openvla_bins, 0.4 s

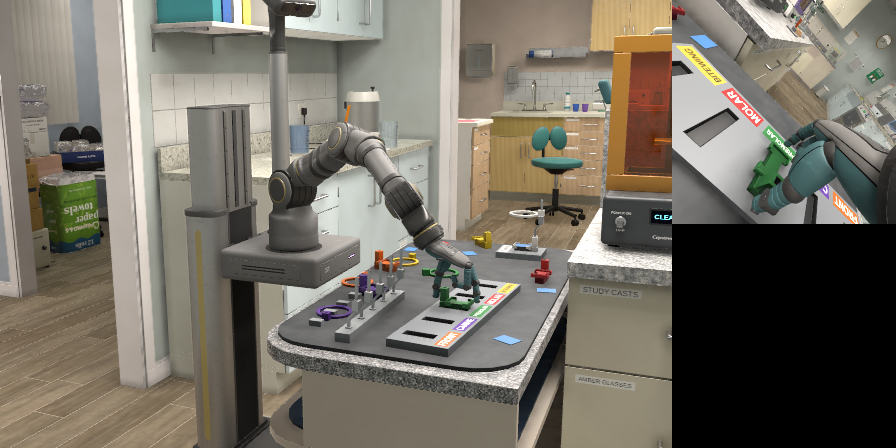R 241 143 1491, 3 98 20, 87 7 -49, 50, tips 13 -3 105, 12 82 105, 5 37 61. Base. Camera 481, -1 -98 -19

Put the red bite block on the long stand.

127 109 124 130 128 128 159 128 128 128 128 128 128 128 128 128 128 128 128
